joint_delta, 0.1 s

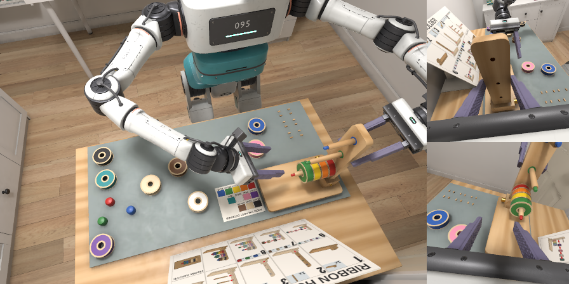R joints 90 38 -96 85 -40 50 -72, 522 -6 112, -2 82 -57, 99 8 9, 76. L joints 87 44 -73 59 -47 85 -72, 578 176 196, 0 -82 -57, -100 0 0, 60. Torso joints 290. Base. Camera 779 -252 799, -47 12 -88, 25 97 -1

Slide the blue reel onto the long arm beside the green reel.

R628498412630374502641503 L500500500500500499500490 B500500500
